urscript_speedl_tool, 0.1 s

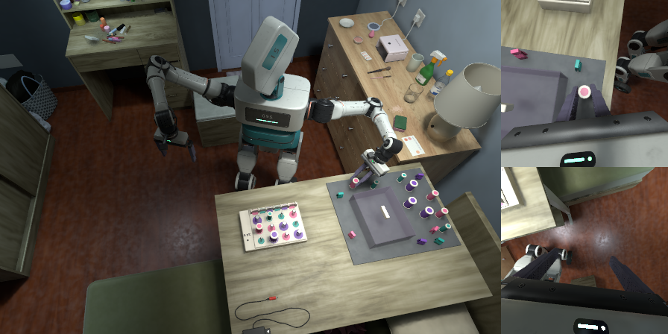R -331 1123 715, 0 100 0, -98 0 22, 128. L 505 1291 671, -39 90 -19, -46 -1 89, 30. Base. Camera 1375, -1 86 50, 100 1 0

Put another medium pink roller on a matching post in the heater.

speedl(in_tool([0.000, 0.000, 0.000, 0.00, 0.00, 0.00]), a=5) # right
rq_move(0) # right
speedl(in_tool([0.167, -0.022, -0.135, 0.00, 0.00, 0.00]), a=5) # left
rq_move(216) # left
set_base([0.000, 0.000, 0.00])
